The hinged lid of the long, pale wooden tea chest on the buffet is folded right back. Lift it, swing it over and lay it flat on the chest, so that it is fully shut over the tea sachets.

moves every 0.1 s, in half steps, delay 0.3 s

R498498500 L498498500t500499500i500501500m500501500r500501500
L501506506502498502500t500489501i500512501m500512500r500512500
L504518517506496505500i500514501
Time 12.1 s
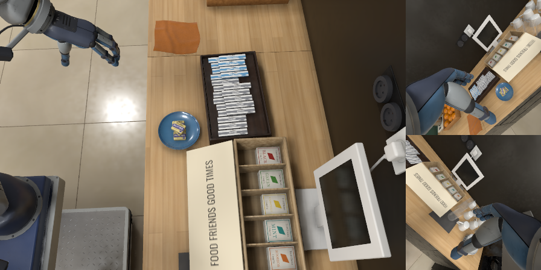C567 R450654237500600500600500503081t513490603i518589604m503590605r489590602e346587225 L442639350500600500400500497081t513510603i518411604m503411605r489410602e367582289

L511536531511492509500t500486500i500513500m500512500r500511500
L517550546517488512500t500488500i500510500m500512500r500512500
L522562557521488514500t500488500i500506500m500504500r500508500
L524570561525488515500t500495500m500504500r500504500
L528576563529490515500t501487499i500507500m500504500r500502500
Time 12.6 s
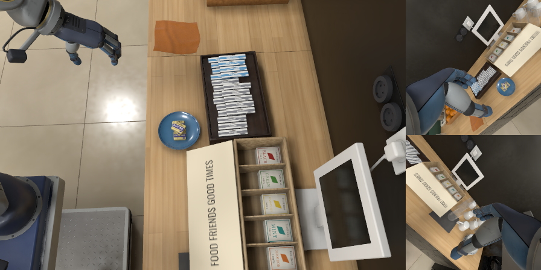C567 R450653237500600500600500503081t513490603i518589604m503590605r489590602e346587225 L445646357493600507401494491055t513495604i518428605m503426605r489425602e372582292

L530576563531494513500t502476495i500514498m500508499
L534578560531498511500t500503500i500499500m500502500
L537578556533502509500
L543580549534506505500
L548582541532512501500
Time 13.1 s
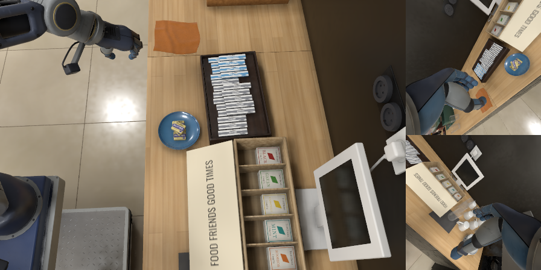C567 R450653237500600500600500503081t513490603i518589604m503590605r489590602e346587225 L452666374480593530403485481026t514475603i518439605m503434605r490431602e389583302

L553584528528518499500
L557582516527522495500
L559582498521524490500
L558582484515528487500
L555580469508530485500
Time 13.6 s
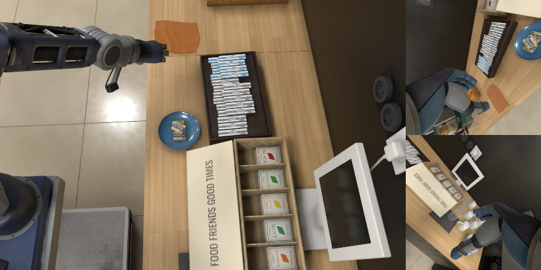C567 R450653237500600500600500503081t513490603i518589604m503590605r489590602e346587225 L466688385484581557401488489046t513490604i518431605m503432605r490431602e407591315

L553576457504532484500
L546572444498532482500e528548559
L541570438494530481500e526550557
L533566429490528481500
L526560424486528480500
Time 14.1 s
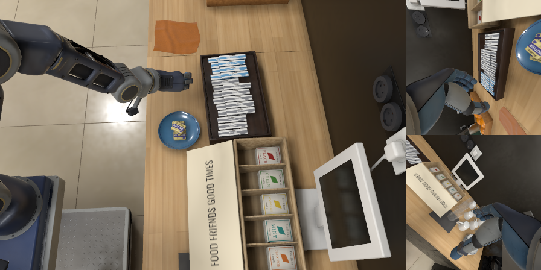C567 R450653237500600500600500503081t513490603i518589604m503590605r489590602e346587225 L482709376511577563401501516046t513490604i518431605m503432605r490431602e415602332

L518554421482528480500
L512550419480526480500
L508544418478524482500
L502538418476522481500
L496534419474520483500e501564548
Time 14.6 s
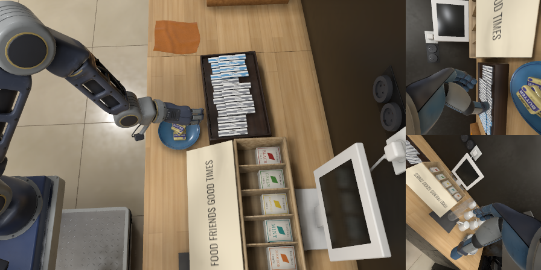C567 R450653237500600500600500503081t513490603i518589604m503590605r489590602e346587225 L490724358536580548409520536046t513490604i518431605m503432605r490431602e419614344

L492530421474518483500e497566548
L490524423472518483500
L486520422470516483500
L481518426469516485500
L479514430469514487500
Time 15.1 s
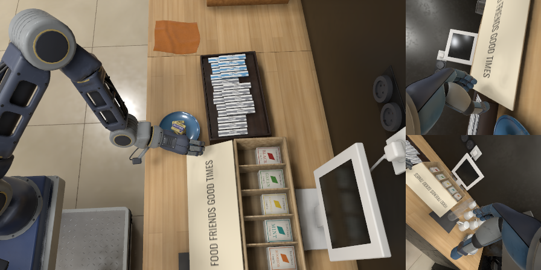C567 R450654237500600500600500503081t513490603i518589604m503590605r489590602e346587225 L491735333558580518423545545046t513490604i518431605m503432605r490431602e420634359

L476510435469512487500
L474508437467512487500
L474506443469510487500
L477502451471508489500
L480500462477506492500
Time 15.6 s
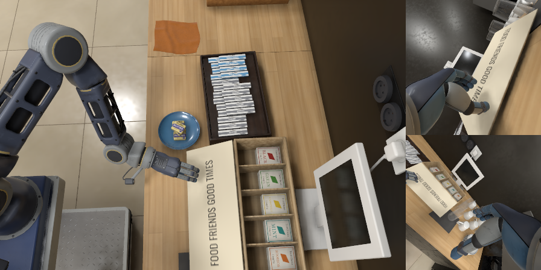C567 R450653237500600500600500503081t513490603i518589604m503590605r489590602e346587225 L486738316567573491434565539046t513490604i518431605m503432605r490431602e420648366

L483500472481504492500
L486500480486504495500
L491498487490502497500
L495498491
hold
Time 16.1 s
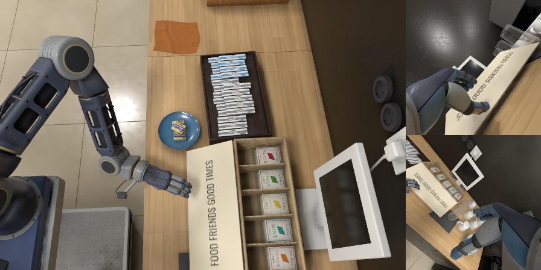C567 R450653237500600500600500503081t513490603i518589604m503590605r489590602e346587225 L481739304572562471443578525046t513490604i518431605m503432605r490431602e418664370

hold
hold
hold
L496498500
hold
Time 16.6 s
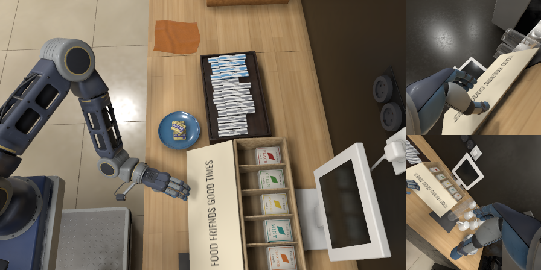C567 R450653237500600500600500503081t513490603i518589604m503590605r489590602e346587225 L481739303573562469443579524046t513490604i518431605m503432605r490431602e417665370

L496496500
hold
hold
L500500498
L504510498500502500500
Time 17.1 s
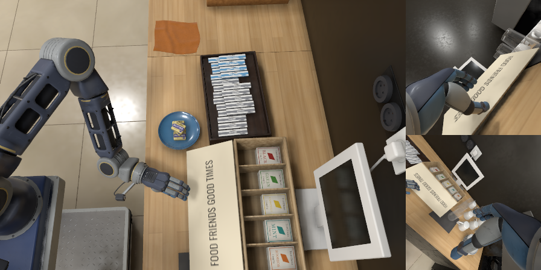C567 R450653237500600500600500503081t513490603i518589604m503590605r489590602e346587225 L481739303573562469443579524046t513490604i518431605m503432605r490431602e417665370

L510520499
L516528500
L522528498
L526524499
L528518501
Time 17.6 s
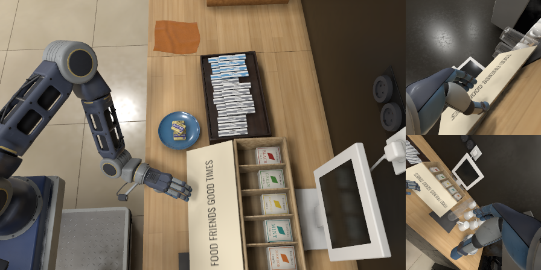C567 R450653237500600500600500503081t513490603i518589604m503590605r489590602e346587225 L482742303572562469443579524046t513490604i518431605m503432605r490431602e418667370

L526510501
L522500500
L514492499
L506482499t498502501
L494470499
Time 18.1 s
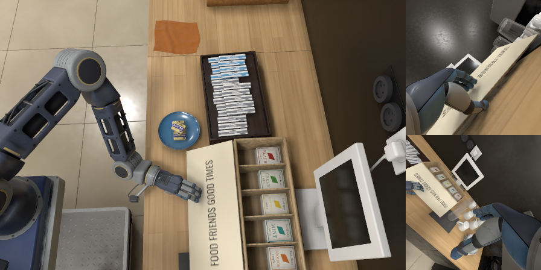C567 R450653237500600500600500503081t513490603i518589604m503590605r489590602e346587225 L490747303572562468443579524044t514489604i518431605m503432605r490431602e423672367

L484458498t497497500
L480448500t497494500
L482440500t497492500e477452508
L486432501t497491500
L488426499t497490500
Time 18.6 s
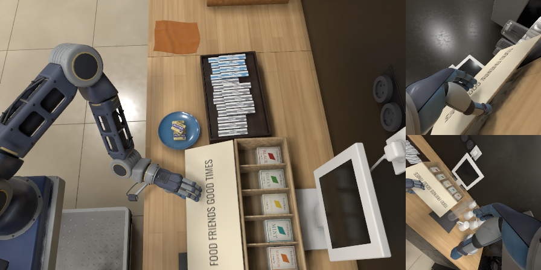C567 R450653237500600500600500503081t513490603i518589604m503590605r489590602e346587225 L488739303572562469443578524052t514496605i518431605m503432605r490431602e421664368

L496422500t498489499
L504418498t499489499
L514418499500502500500t499490499
L522422498502502502500t500496500r500504500
L526432499503500506500t501494500i500504500m500503500r500507500
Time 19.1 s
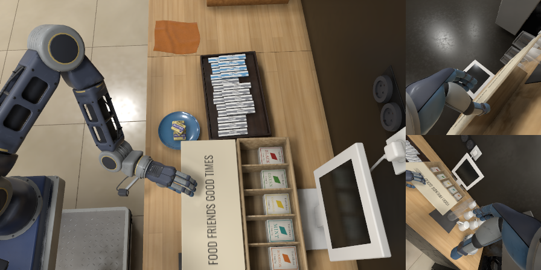C567 R450653237500600500600500503081t513490603i518589604m503590605r489590602e346587225 L486721303572562469443578524045t512490604i518431605m503432605r490431602e416647367

L526446499505500511500t502487498i500509499m500505499r500506500
L520462500505500511500t503475494i500516498m500508498
L514476499503500508500t504469488i499518495m500510497
L506488499t500511502i500496501m500500501r500499500
Lt499524505
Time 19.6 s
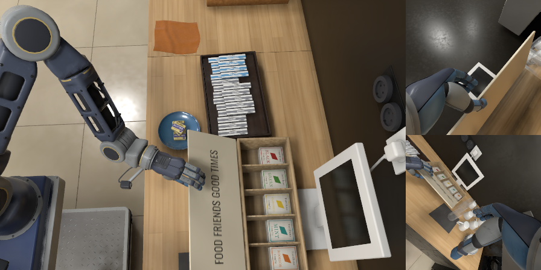C567 R450653237500600500600500503081t513490603i518589604m503590605r489590602e346587225 L493706303568567470439574527031t512480604i518437605m503435605r490437602e414629360

Lt498529505i501489502m500495502
Lt499518501i500496500
Lt499510500i500499500
Lt499503500
Lt499499500
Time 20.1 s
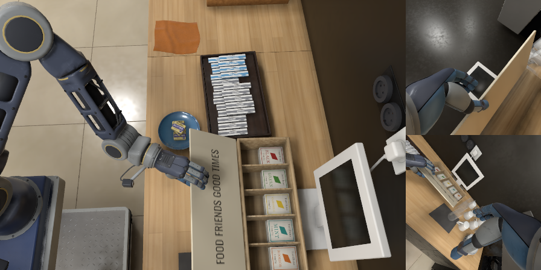C567 R450653237500600500600500503081t513490603i518589604m503590605r489590602e346587225 L494704303566569471436572527043t513492605i518436605m503437605r490436602e413624357

Lt499495500
Lt499493500
Lt499492500
Lt499492500
Lt500492500
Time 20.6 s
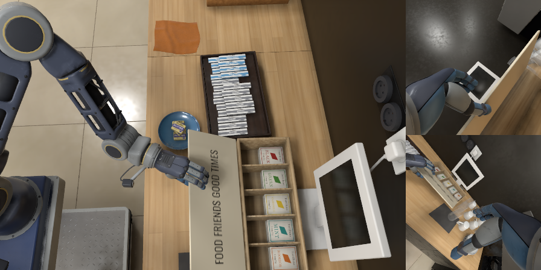C567 R450653237500600500600500503081t513490603i518589604m503590605r489590602e346587225 L494704303566569471436572527046t513495605i518436605m503436605r490436602e413624357

Lt500493499
Lt500494499
hold
hold
L508490503504498504500t501499500i500501500r500504500
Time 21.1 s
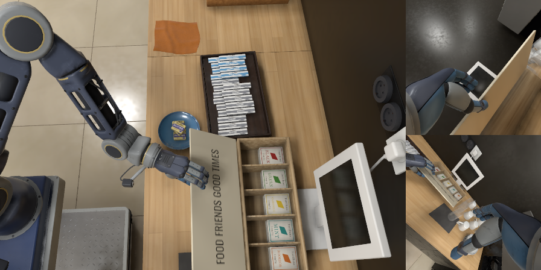C567 R450653237500600500600500503081t513490603i518589604m503590605r489590602e346587225 L494704303566569471436572527036t512485604i518436605m503436605r490436602e413624357

L519480506507498511500t502490498i500506499m500503499r500506500
L532472503508498517500t502476494i500514497m500507498r500505500
L544466500510496519500t504465486i499520494m500511497
L557464498510494523500t503474489i499514496
L564464499511494527500t499519505i500490503m500496502r500497500
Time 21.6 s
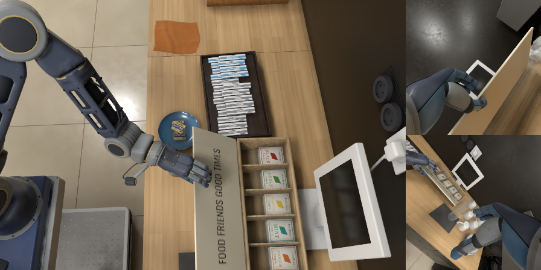C567 R450653237500600500600500503081t513490603i518589604m503590605r489590602e346587225 L498701304561575474431566529022t513475603i518442604m503439604r490441602e413618352

L569468497513494529500t498526507i501489503
L573476497513492531500t498529506i502489502
L568482499511492531500t498519501i501497500
L562488498511492531500i500501500
L561496498511492531500t499503500
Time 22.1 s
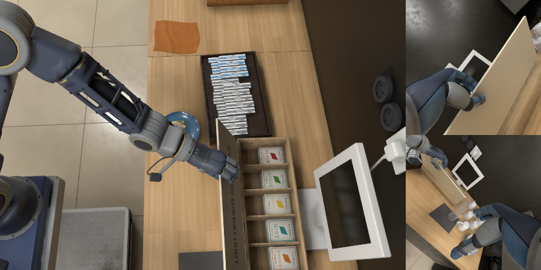C567 R450653237500600500600500503081t513490603i518589604m503590605r489590602e346587225 L515694304541590486415544531034t513485605i518438606m503440605r490439602e418608338

L561504498511494529500t500496500r500504500
L562512500509494529500t501479497i500507498m500504498r500505500
L566518501509492529500t502468493i500511497r500498500
L566526499509492529500t500497499i500495500m500496500r500493500
L562532498507492527500t500511501i500489501m500491501r500491500
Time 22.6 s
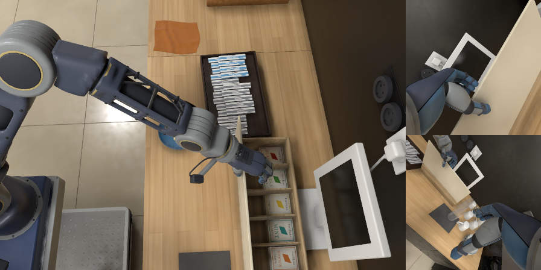C567 R450653237500600500600500503081t513490603i518589604m503590605r489590602e346587225 L530694304517598495406518528040t512492605i518439606m503439605r490441602e428611332

L556538502508494523500i500488501
L552544501508494521500
L544546500506494519500t500506500i500495500m500496500r500496500
L534546499503494514500t500506500i500495500m500495500r500495500
L528546501503494510500i500494500r500495500
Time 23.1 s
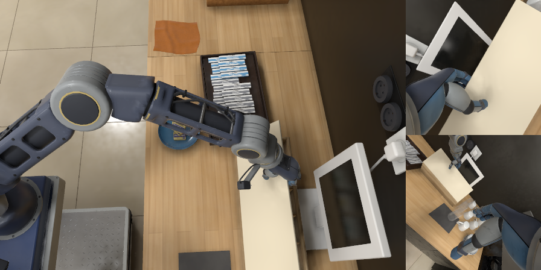C567 R450653237500600500600500503081t513490603i518589604m503590605r489590602e346587225 L546703305492600502403492523040t513486604i518434605m503434605r489434602e447627323

L522548500503494510500t500505500i500494500m500495500r500495500
L516542500503496508500t500504500i500495500
L510536501502498504500t500505500i500495500m500495500r500496500
L504532500502498502500i500496500r500496500
L502528500502496502500t500505500i500495500m500495500r500495500
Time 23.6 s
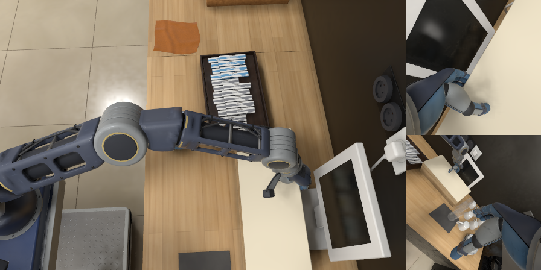C567 R450653237500600500600500503081t513490603i518589604m503590605r489590602e346587225 L555717305478597504404478517056t512494604i518424605m503427605r489426602e461651312

L502522500
L502516502t500505500i500497500m500495500r500495500
L502508502
L500504500t500505500i500498500m500495500r500495500
L498500500
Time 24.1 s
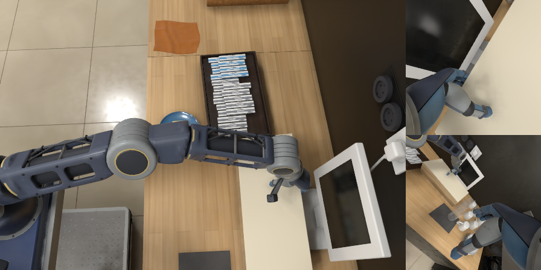C567 R450653237500600500600500503081t513490603i518589604m503590605r489590602e346587225 L556725305476597505404476515070t512500604i518416605m503421605r489420603e463659310

L498500500t500505500i500498500m500495500r500496500
L498500502m500496500
Lt500504499i500497499m500495500r500495500
Li500499500m500497500
L500498500
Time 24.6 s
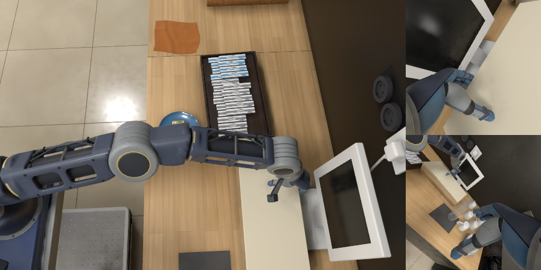C567 R450653237500600500600500503081t513490603i518589604m503590605r489590602e346587225 L557726305476597505404476515081t512508604i518412604m503413605r489414603e463660309

hold
hold
hold
L500486498498500498500
L500472498497502494500
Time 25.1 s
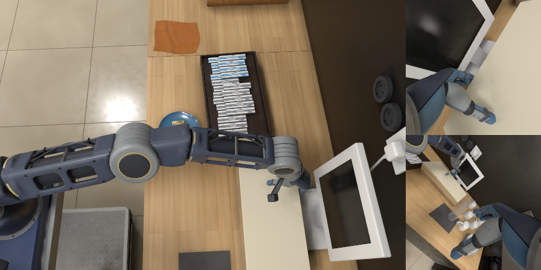C567 R450653237500600500600500503081t513490603i518589604m503590605r489590602e346587225 L557726305476597505404476515081t512510603i518411604m503411605r489410603e463661309

L496448500497502490500
L488430501497500486500
L472420499496500481500
L456420500496500479500
L444428500496500478500
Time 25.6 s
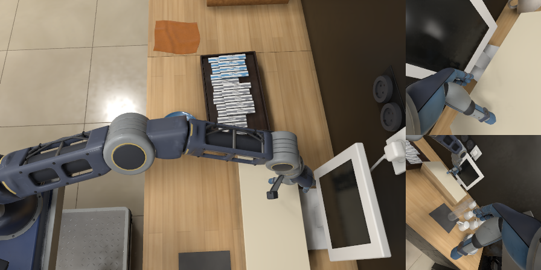C567 R450653237500600500600500503081t513490603i518589604m503590605r489590602e346587225 L557716305483599503403483516081t512510603i518411604m503411605r489410603e460650313

L442442500496500478500
L452462499496500483500
L468480499497500490500
L484492498499500494500
hold
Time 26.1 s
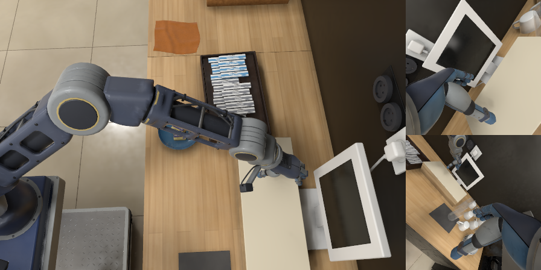C567 R450653237500600500600500503081t513490603i518589604m503590605r489590602e346587225 L545700305503600500401503516081t512510603i518411604m503411605r489410603e444622321

L496498500
hold
hold
hold
L498498500
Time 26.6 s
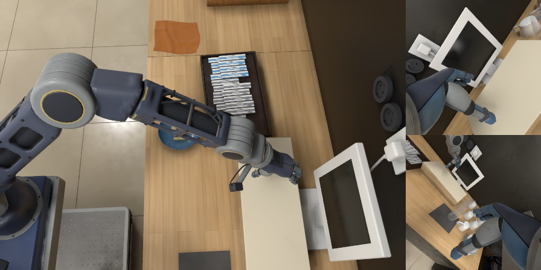C567 R450653237500600500600500503081t513490603i518589604m503590605r489590602e346587225 L543699305505600499401505516081t512510603i518411604m503411605r489410603e442620322

hold
hold
hold
hold
hold
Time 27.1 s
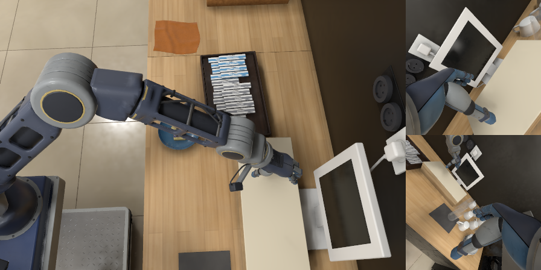C567 R450653237500600500600500503081t513490603i518589604m503590605r489590602e346587225 L543699305505600499401505516081t512510603i518411604m503411605r489410603e442620322

hold
hold
hold
hold
hold
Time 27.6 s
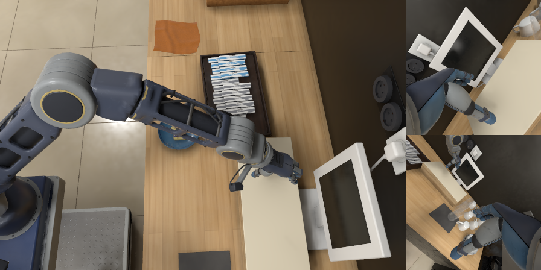C567 R450653237500600500600500503081t513490603i518589604m503590605r489590602e346587225 L543699305505600499401505516081t512510603i518411604m503411605r489410603e442620322

hold
hold
hold
hold
hold
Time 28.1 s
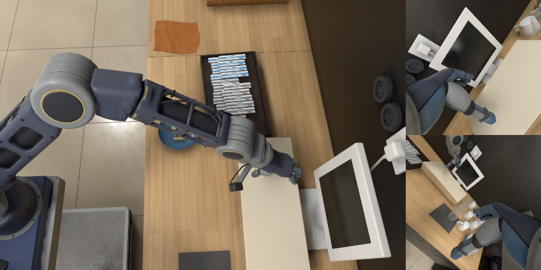C567 R450653237500600500600500503081t513490603i518589604m503590605r489590602e346587225 L543699305505600499401505516081t512510603i518411604m503411605r489410603e442620322

done
